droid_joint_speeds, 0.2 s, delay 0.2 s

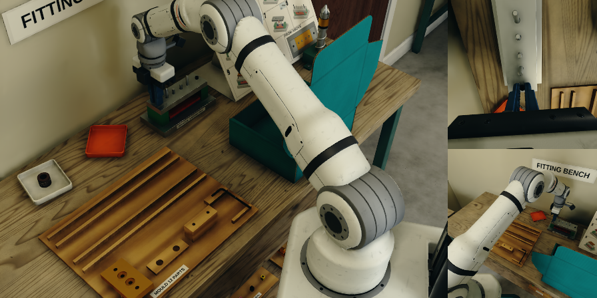R joints 41 60 64 0 55 78, 583 -456 944, 1 0 -100, -88 48 0, 9. Torso joints 610. Base. Camera 137 646 1913, 17 -69 -70, -97 -23 0

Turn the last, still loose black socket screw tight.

[-0.01, 0.01, -0.01, -0.02, 0.01, 2.01, 1.00, 0.000, 0.000, 0.000, 0.00]
